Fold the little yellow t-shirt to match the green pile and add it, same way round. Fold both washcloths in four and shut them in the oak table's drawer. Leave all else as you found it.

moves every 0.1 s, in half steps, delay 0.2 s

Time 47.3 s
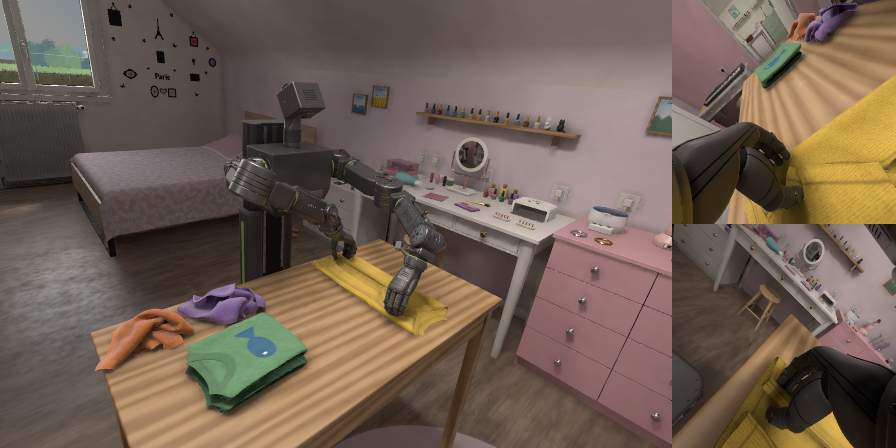C522 R520638523500600500575500566028t513519604i517560605m503560605r489560602l477561592e458559459 L556637451502600502566497575034t512484604i518438605m503437605r490437602l477436592e556582537

R480488479492502508500 L488484493496486501500
R481482476497506503500 L491478498498482501500
R481470474502508499500 L494468500500480500500
R480462472503508497500 L497458503500478500500
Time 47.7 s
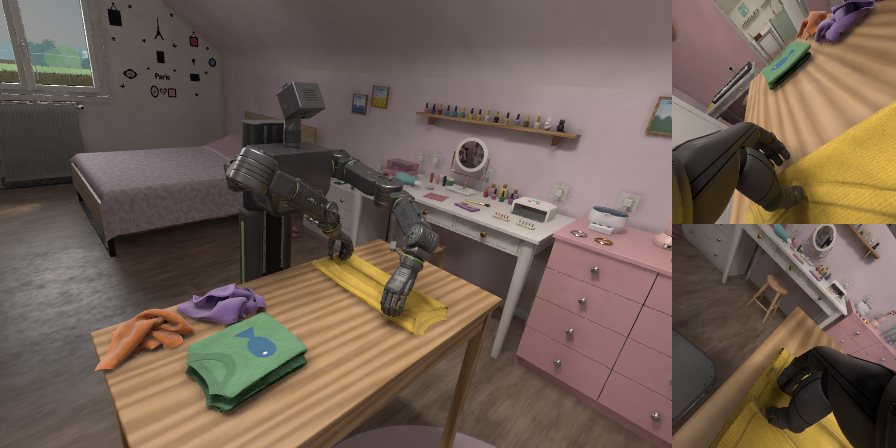C522 R516637519493600494575509566028t513519604i517560605m503560605r489560602l477561592e459552461 L553636449500600500561500579034t512484604i518438605m503437605r490437602l477436592e556582537

R480454470503508497500 L497452503500478500500
R481452468503510495500 L499450502498478501500
R481454468501514498500e434476495 L499454502500478500500
R480458466501518498500 L501456504500478500500
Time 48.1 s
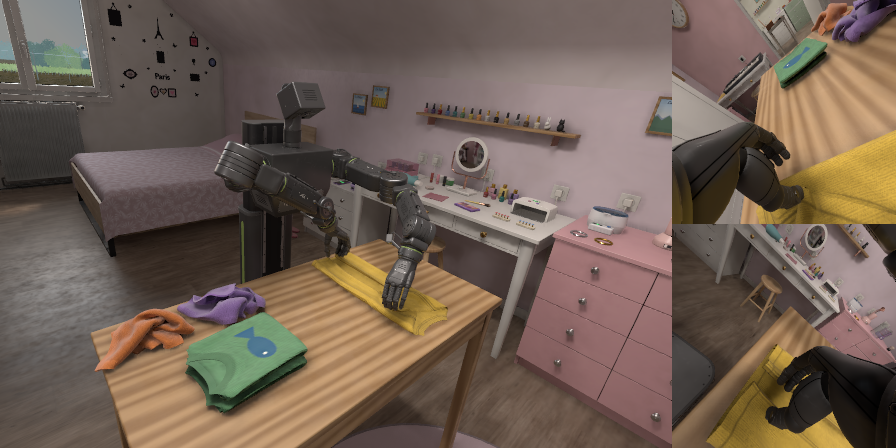C522 R513631514494600496578507562028t513519604i517560605m503560605r489560602l477561592e450549460 L553630448500600500552499586034t512484604i518438605m503437605r490437602l477436592e560577540

R484462463501522498500e436496494 L504462507500476500500
R488466462501528498500e433512489 L507466511498474501500
R490468457501532498500 L514468515498472501500
R496470454499534498500 L520470520500472500500e518460520
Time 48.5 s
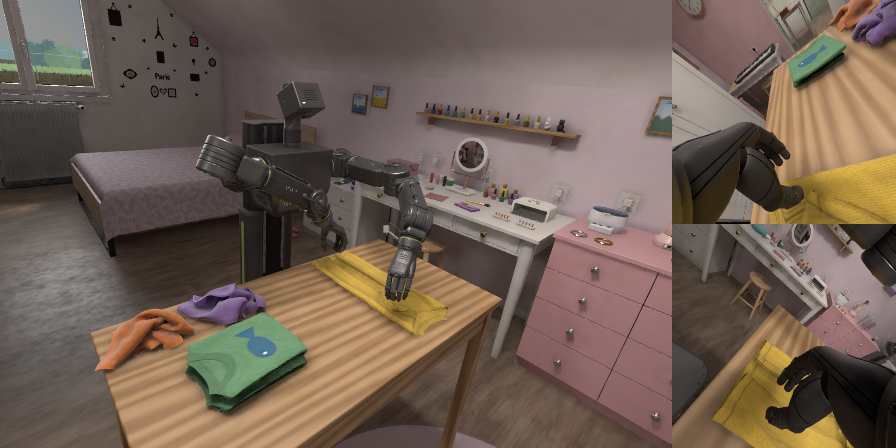C522 R510624509496600497584505554028t513519604i517560605m503560605r489560602l477561592e440546459 L553623449500600500541499591034t512484604i518438605m503437605r490437602l477436592e563572542

R501470450499534498500 L527470524500472500500e519460524
R504470447499534498500 L530470527500472500500e517456526
R507470442499534498500 L537472531500472500500
R511472439499534498500 L540474535500472500500
